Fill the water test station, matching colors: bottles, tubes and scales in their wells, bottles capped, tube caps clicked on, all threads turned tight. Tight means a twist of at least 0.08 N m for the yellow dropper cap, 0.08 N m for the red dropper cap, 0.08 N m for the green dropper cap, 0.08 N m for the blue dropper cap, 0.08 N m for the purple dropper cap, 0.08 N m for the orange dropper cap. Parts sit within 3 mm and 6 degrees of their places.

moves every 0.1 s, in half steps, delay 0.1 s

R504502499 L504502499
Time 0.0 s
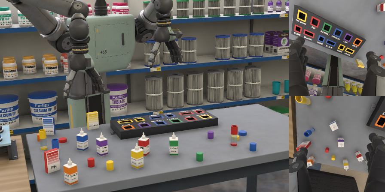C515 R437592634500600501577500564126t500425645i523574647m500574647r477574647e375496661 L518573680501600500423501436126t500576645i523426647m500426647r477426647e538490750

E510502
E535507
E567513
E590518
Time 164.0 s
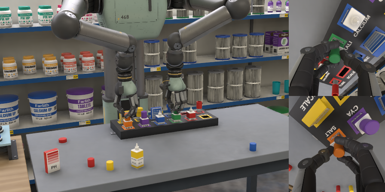C515 R475627672500600500593500462018t500486644i523505644m500521648r477506644e428529622 L529628690500600500437500578016t500513644i523497642m500480647r477500641e594521676

R501504496500524500500t500512495i500499500r500496498 L513504498501526498500t500483492i500499500r500496502
Rr500498499 L511504497
Ri500498499 Lt500483493i500499501
Rt500510496i500499499m500480493 Lt500485493m500523491
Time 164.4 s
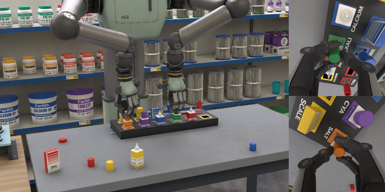C515 R475627672501600500585499447017t500486644i523504644m500521648r477504643e427530623 L529628690500600500452500588017t500514644i523496642m500479648r477499641e594520675

Rt500505498m500491497 Lt500493497m500511497r500499500
R503502497t500499500i500501501m500500501 L509508499t500500499i500501499m500500501r500501499
Ri500502501m500501500 L509508499500496500500t500500499i500500499m500499500r500500499
R503502497t500499500i500503501r500501500 L507506498500490500500t500500499
Rt500499500m500500499r500502500 L505506497500486500500t500500499i500498500m500499499r500499500
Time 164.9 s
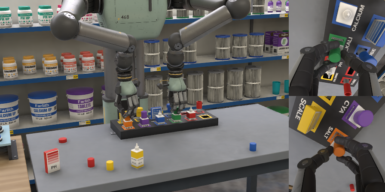C515 R475627672501600500585499447021t500484644i523505644m500523649r477504643e427530622 L530628690500600500450500587021t500516644i523496642m500477648r477499641e594520676

Rt500498500i500503500m500501499r500503500 L503504497500486500500t500501500i500497501m500498500r500497501
R503502499500482500500t500494500i500508501m500505499r500508501 L503504497500486500500t500505500i500491501m500495499r500491502
R503504499499454502500t500489500i500515502m500506499r500515503 L503504499500486500500t500511501i500485503m500492499r500482504
R503504497499428502500i500516502m500505499r500516503 L503496499500490500500t500512501i500484504m500495499r500481505
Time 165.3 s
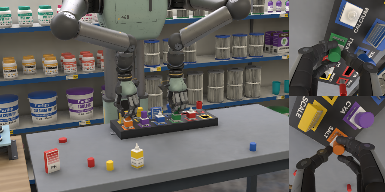C515 R475627672500600500592500461029t500480644i523512645m500527648r477511644e427530622 L530628690500600500441500581029t500520644i523489643m500473647r477491642e594521676

R503504497500410500500i500513501m500501499r500513502e515486499 L503484499t500508501i500487503m500498499r500485504
R503504497500404500500m500498499r500508501 L503468499i500492502m500502499r500491502
R503502497499402502500 L503456499m500503500r500495501
R503502499499400502500i500502501m500498500 L503458499m500503500
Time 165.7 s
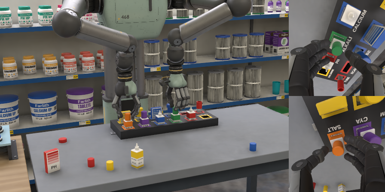C515 R476627672501600500598499522037t500473644i523524646m500527647r477524646e428528622 L530622690500600500440501580038t500527645i523477646m500472646r477477646e594518676

R503504499499400502500e518488496 L503470497i500498500
R501504496499400502500m500499500 L503486497r500499500
R503502497500400500500i500499500e518482498
R503502499500400500500t500503501i500496500m500496500r500497501 L503502499
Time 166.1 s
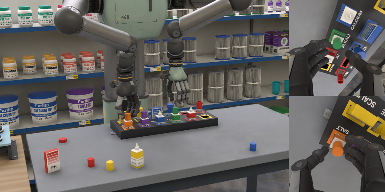C515 R476627672500600500555500583036t500473644i523525647m500526647r477524646e431525621 L530616690500600500440501580036t500527645i523475646m500474647r477475646e595512675

R501504498499402502500t500507501i500492500m500492500r500493501
R501504498499412502500t500510500i500489500m500489500r500490500
R503502499500426500500t500512500i500493500m500489500r500493500
R503502497500472500500t500506498i500497499m500497499r500497499
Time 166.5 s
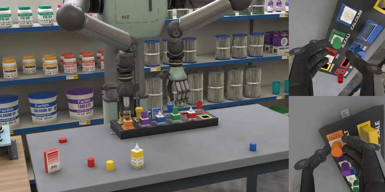C515 R476627672500600500482500598020t500480645i523516647m500518647r477517647e433522621 L530616690501600500440501580036t500527645i523474646m500474647r477475646e595512675

R502504494500528500500t500513495i500494497m500493497r500494498e508498501
R501504496500568500500t500521489i500490495m500487494r500489495
R501504496500590500500t500523488i500489495m500484493r500488495
R501504498503598499500t500521490i500490497m500481493r500490496
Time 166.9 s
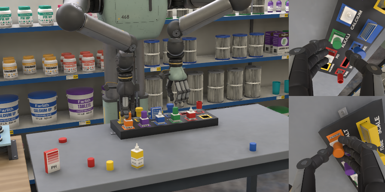C515 R475627672500600500515500599016t500486643i523510644m500520647r477510644e433522621 L530616690501600500440501580036t500527645i523474646m500474647r477475646e595512675

R503504497501600498500t500518492i500495499m500479493e497514503
R504504495500602500500t500517492r500490497
R503504497500602500500m500483494r500486495
R503506492500602500500r500483493e499510502
